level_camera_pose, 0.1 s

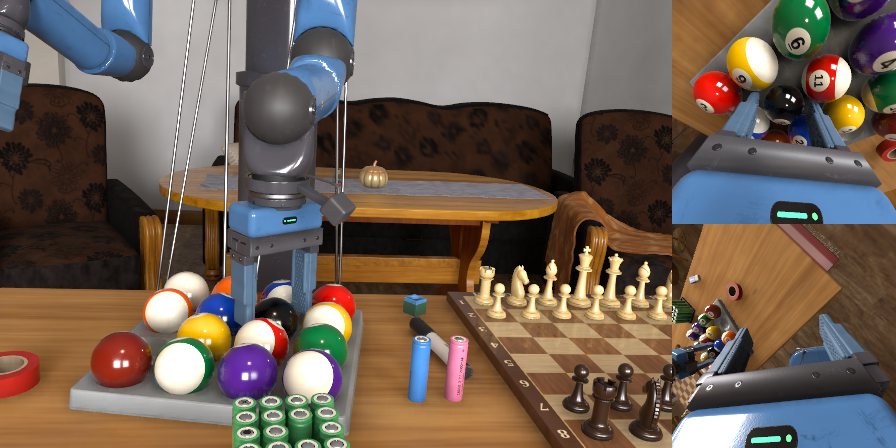R -461 99 808, 4 87 -49, -82 31 48, 94. L -57 265 653, 0 100 0, -77 0 -63, 67. Base. Camera 316, 1 24 97, 100 -5 0
R385525452504587451418531548094 L486566413500600500423500437067 B500500500

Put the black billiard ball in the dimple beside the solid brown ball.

L486569413500600500423500437060
